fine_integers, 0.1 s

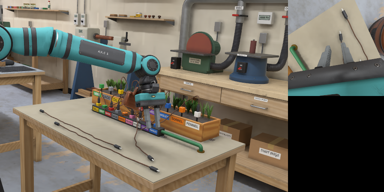R 612 -429 127, -16 -31 -94, -89 45 0, 29. Camera -398 -1068 505, 81 55 -22, 57 -82 6
61183,-42872,12746,14751,-24021,2660,2853

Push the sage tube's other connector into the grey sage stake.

59351,-43683,8592,14190,-24311,2664,2852
